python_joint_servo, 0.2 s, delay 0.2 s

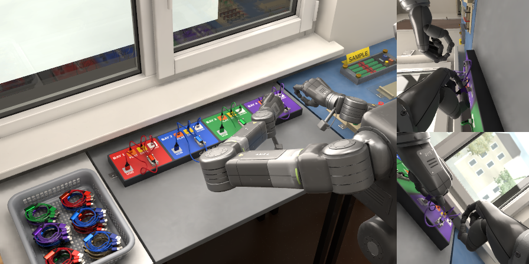R joints 28 31 -49 112 -28 -53 51, 552 -120 86, 69 -9 -72, 71 28 64, 0, tips 17 39 105, 21 52 107, 6 45 63, -10 43 57, -22 41 52. L joints 64 31 -88 90 -7 -19 18, 594 1 51, 82 -8 -57, -5 97 -22, 3, tips 20 -36 106, 19 -62 108, 6 -45 62, -10 -44 56, -23 -42 51. Torso joints 243. Base. Camera -462 888 1160, 64 -38 -67, -51 -86 0
right.servo_j([0.483, 0.547, -0.852, 1.957, -0.496, -0.921, 0.894])
right.gripper.move(0.000)
right.move_thumb(0.017, 0.039, 0.105)
right.move_index(0.021, 0.052, 0.107)
right.move_middle(0.006, 0.045, 0.063)
right.move_ring(-0.010, 0.043, 0.057)
right.move_little(-0.022, 0.041, 0.052)
left.servo_j([1.113, 0.535, -1.531, 1.575, -0.127, -0.327, 0.319])
left.gripper.move(0.003)
left.move_thumb(0.020, -0.036, 0.106)
left.move_index(0.019, -0.062, 0.108)
left.move_middle(0.006, -0.045, 0.062)
left.move_ring(-0.010, -0.044, 0.056)
left.move_little(-0.023, -0.042, 0.051)
torso.move(0.243)
base.move(0.000, 0.000, 0.000)

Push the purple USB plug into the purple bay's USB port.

right.gripper.move(0.001)
right.move_thumb(0.019, 0.052, 0.098)
right.move_index(0.022, 0.040, 0.099)
right.move_middle(0.006, 0.044, 0.064)
right.move_little(-0.021, 0.042, 0.052)
left.servo_j([1.083, 0.535, -1.504, 1.565, -0.209, -0.327, 0.363])
left.gripper.move(0.000)
left.move_thumb(0.019, -0.049, 0.098)
left.move_index(0.021, -0.049, 0.101)
left.move_little(-0.022, -0.042, 0.051)
